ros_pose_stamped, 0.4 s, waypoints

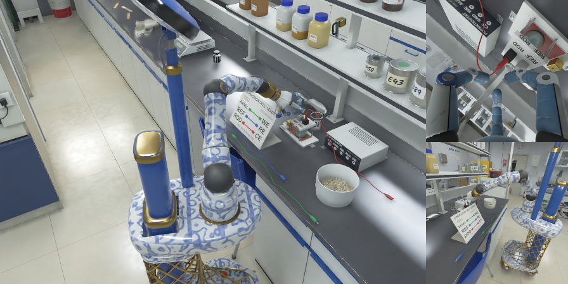R 501 497 1013, 80 0 -60, -24 92 -31, 29, tips 0 -23 132, 20 11 132, -19 11 132. Base. Camera 2 -956 2022, 4 78 -62, 100 -8 -5
pose: {position: {x: 0.5011, y: 0.4967, z: 1.0132}, orientation: {x: -0.182, y: 0.877, z: -0.088, w: 0.437}}
gripper: {position: 0.0291}
thumb: {thumb_x: 0.0000, thumb_y: -0.0226, thumb_z: 0.1323}
index: {index_x: 0.0197, index_y: 0.0113, index_z: 0.1324}
middle: {middle_x: -0.0194, middle_y: 0.0113, middle_z: 0.1324}
base: {forward: 0.0000, left: 0.0000, turn_left: 0.000}

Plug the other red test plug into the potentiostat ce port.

pose: {position: {x: 0.5276, y: 0.4543, z: 1.0432}, orientation: {x: -0.181, y: 0.879, z: -0.085, w: 0.433}}
gripper: {position: 0.0293}
thumb: {thumb_x: 0.0000, thumb_y: -0.0228, thumb_z: 0.1324}
index: {index_x: 0.0198, index_y: 0.0113, index_z: 0.1324}
middle: {middle_x: -0.0195, middle_y: 0.0113, middle_z: 0.1323}
base: {forward: 0.0004, left: -0.0001, turn_left: 0.000}
